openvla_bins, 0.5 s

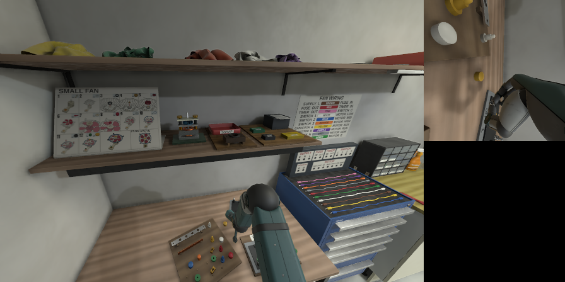R 153 504 924, 46 54 70, -69 -28 67, 1, tips 18 34 106, 19 57 108, 7 44 68. Base. Camera 872, 0 -92 -39

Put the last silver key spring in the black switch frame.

127 121 123 103 144 170 1 128 128 128 128 128 128 128 128 127 128 128 128
